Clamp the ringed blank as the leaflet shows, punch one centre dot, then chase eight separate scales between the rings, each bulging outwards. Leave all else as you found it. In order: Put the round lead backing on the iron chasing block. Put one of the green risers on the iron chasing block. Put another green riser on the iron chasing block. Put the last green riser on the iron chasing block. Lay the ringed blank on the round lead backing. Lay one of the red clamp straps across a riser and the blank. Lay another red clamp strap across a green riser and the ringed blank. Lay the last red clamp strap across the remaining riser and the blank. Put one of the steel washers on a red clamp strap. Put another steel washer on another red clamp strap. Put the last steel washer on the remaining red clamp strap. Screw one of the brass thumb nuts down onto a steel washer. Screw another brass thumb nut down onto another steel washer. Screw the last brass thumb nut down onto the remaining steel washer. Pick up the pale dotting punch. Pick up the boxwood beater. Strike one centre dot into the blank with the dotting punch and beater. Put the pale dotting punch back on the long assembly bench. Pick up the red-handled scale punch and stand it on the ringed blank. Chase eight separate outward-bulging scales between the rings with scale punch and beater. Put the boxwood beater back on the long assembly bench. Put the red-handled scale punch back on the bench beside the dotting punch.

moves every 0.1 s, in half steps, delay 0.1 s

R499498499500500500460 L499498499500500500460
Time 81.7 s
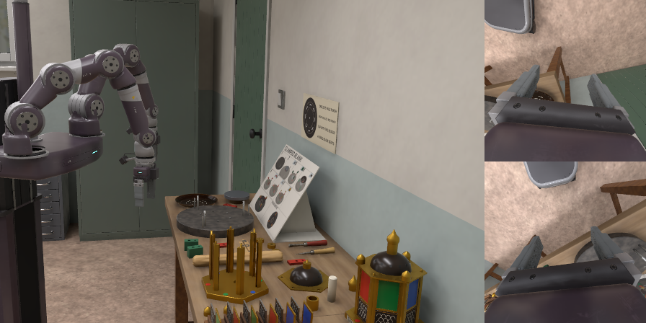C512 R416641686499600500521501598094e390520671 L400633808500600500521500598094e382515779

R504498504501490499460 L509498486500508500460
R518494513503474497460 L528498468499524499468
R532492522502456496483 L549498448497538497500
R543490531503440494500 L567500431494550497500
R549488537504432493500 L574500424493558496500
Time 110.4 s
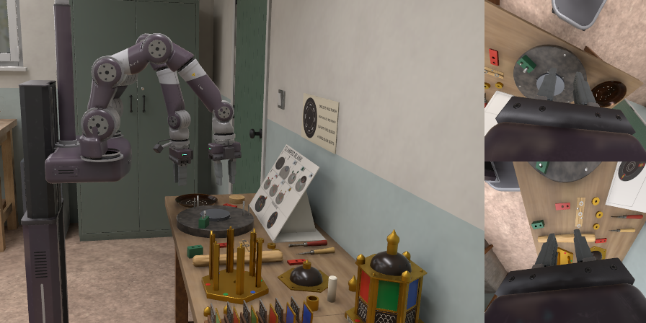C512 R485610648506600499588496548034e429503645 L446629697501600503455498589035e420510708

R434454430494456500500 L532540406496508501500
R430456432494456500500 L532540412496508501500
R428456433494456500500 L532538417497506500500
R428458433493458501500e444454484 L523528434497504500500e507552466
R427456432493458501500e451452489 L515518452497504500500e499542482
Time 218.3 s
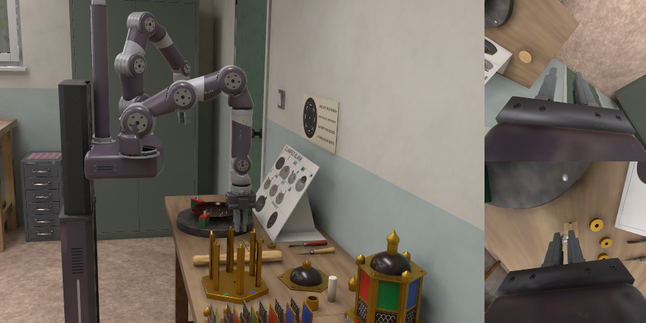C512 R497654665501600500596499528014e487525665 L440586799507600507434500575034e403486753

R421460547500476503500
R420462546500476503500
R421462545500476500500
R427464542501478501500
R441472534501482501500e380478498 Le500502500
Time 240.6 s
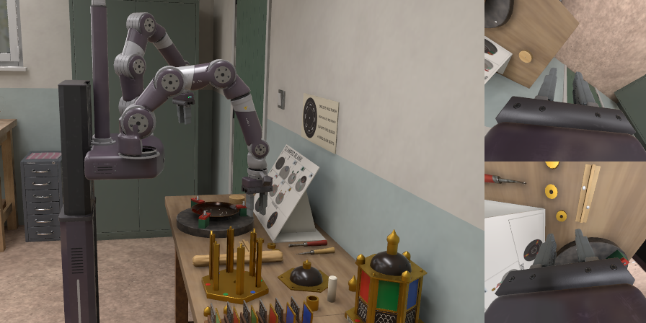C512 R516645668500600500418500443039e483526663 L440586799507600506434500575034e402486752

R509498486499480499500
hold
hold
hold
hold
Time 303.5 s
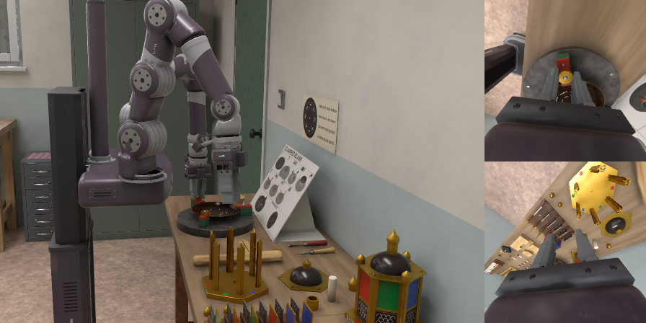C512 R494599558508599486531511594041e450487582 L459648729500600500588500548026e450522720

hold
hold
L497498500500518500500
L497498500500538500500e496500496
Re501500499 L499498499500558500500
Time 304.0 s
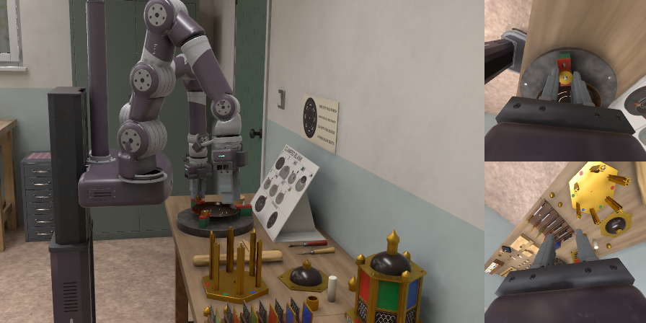C512 R494599559508599485531511594041e450487582 L459648729500600500593500537027e450522720

Re503496500 L499498499500564500500e496502496
L499500499500556500500
L499498499500540500500
L499498499500520500500
L499498501501506499513
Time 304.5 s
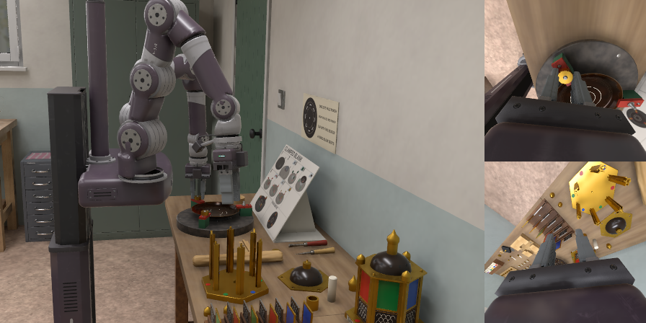C512 R493599558508599486531511594041e450487582 L459648729500600500600500496027e450523719

hold
hold
L499500499
L499494499
L500472497
L504452493500492500505
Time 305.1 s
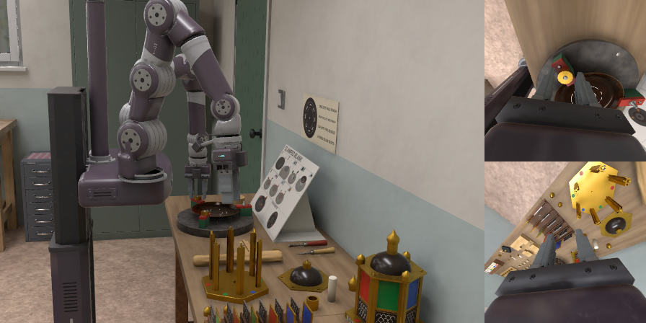C512 R493599559508599485531511594041e450487582 L459647729500600501600500496040e449520718

L523458470500466500500
L545476443497438500500
L556492428497424500500
L559500425500420500500
L560504427500418500500
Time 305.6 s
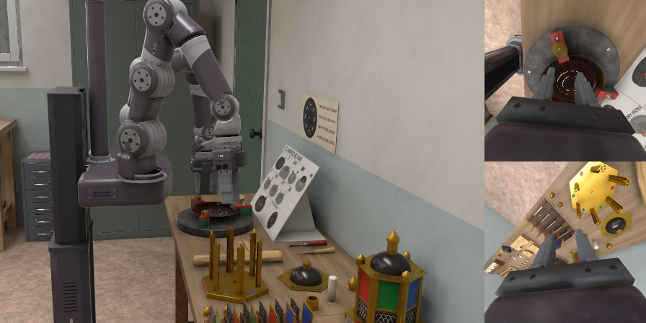C512 R493599558508599485531511594041e450487582 L469640717500600501591500540046e455516706

L560504427499418499500
L557504427497420497500
L557502427497420497500
L557502427499418499500
L559504425499418499500
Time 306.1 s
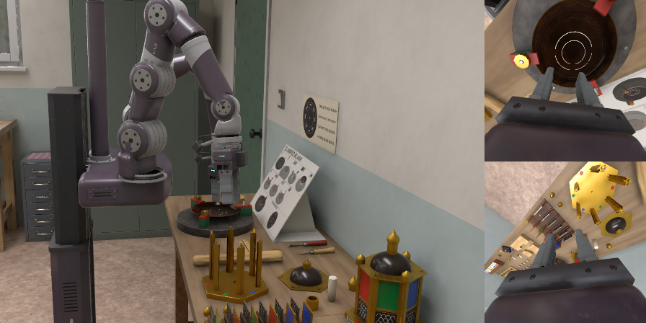C512 R493599558508599485531511594041e450487582 L485641698500600501539499592045e463518691

L557504427499420499500
L557504427497420497500
L557504427497420497500
L557504427497418497500
L557504427499418499500
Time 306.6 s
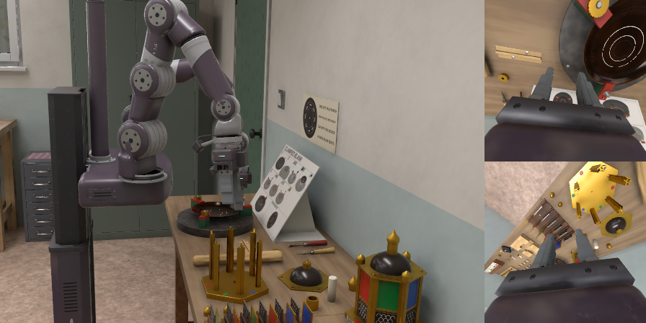C512 R494599558508599485531511594041e450487582 L500642678499600501466499594045e470523678

L557502427499418499500
L559502428497418497500
L557504429497420497500
L556504428499420499500
L556502428499420499500
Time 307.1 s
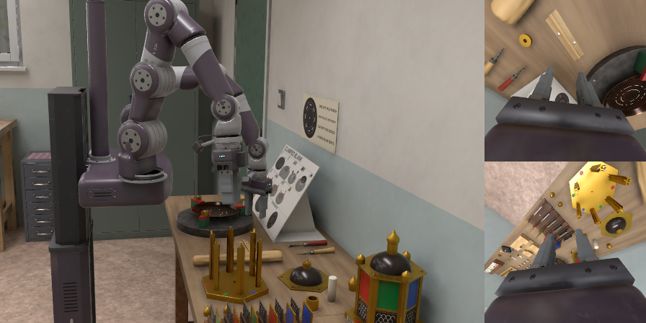C512 R494599558508599486531511594041e450487582 L516643659499600501411499545045e476531667

L556502431497422497500
L551504435497428497500
L541502450499442499500
L526502467499460499500
L512500483499480499500
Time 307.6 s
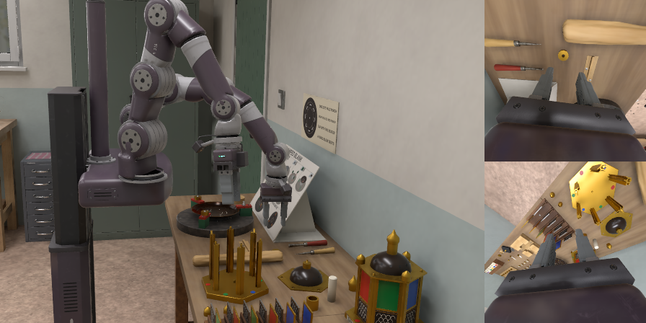C512 R494599558508599486531511594041e450487582 L529644642499600500401499484045e481540659

hold
hold
hold
hold
hold
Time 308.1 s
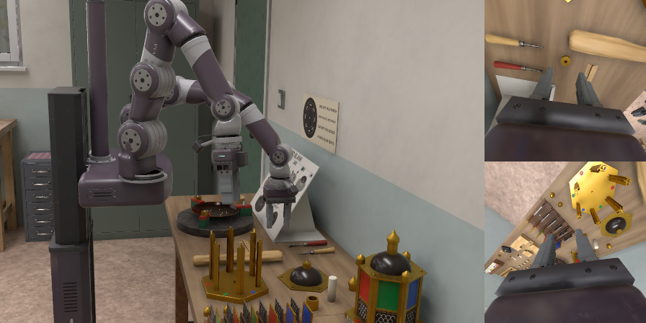C512 R494599558508599486531511594041e450487582 L530644641499600500402499479045e481541659

hold
L497498503
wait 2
L499498501
L499502501
L496518501
L496538501
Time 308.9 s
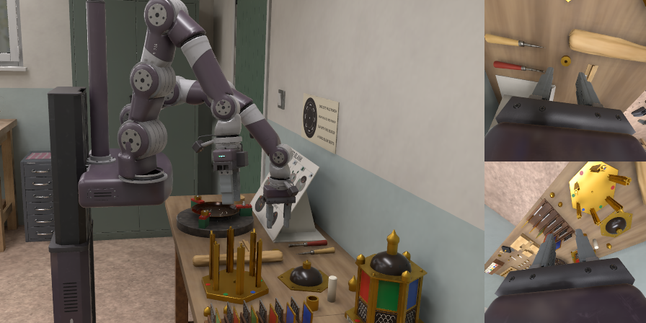C512 R494599558508599486531511594041e450487582 L530646641499600500402499479045e481542659

L496556501
L494566500
L494564500500500497500
L496556501
L496544501
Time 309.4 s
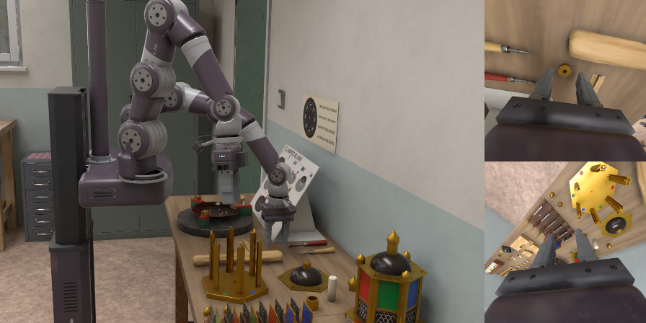C512 R494599558508599486531511594041e450487582 L529662641500600500402500479045e484555657

L497532503
L499516501
hold
hold
L497498503500500500460
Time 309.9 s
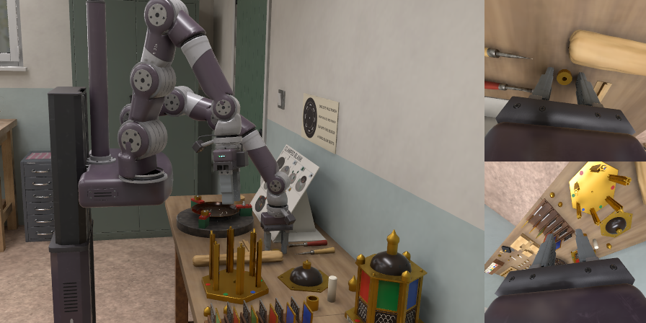C512 R494599558508599486531511594041e450487582 L529667641500600500402500479045e484558657

L499498501500500500460
L499498501500500500473
hold
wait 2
L497472503
L494448508
